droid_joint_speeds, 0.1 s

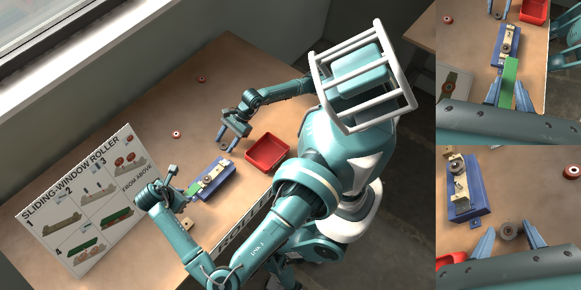R joints 38 28 -58 108 -124 64 -14, 426 23 16, 19 62 -76, 96 -28 1, 55. L joints 25 68 -15 103 -72 97 -74, 385 322 130, -8 -58 -81, -99 15 -1, 27. Torso joints 405. Base. Camera -43 771 1311, 31 -47 -83, -84 -54 -1

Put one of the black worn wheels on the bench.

[0.00, 0.00, 0.00, 0.00, 0.00, 0.00, 0.00, 0.49, 0.00, 0.00, 0.00, 0.00, 0.00, 0.00, 0.00, 0.99, 0.000, 0.000, 0.000, 0.00]
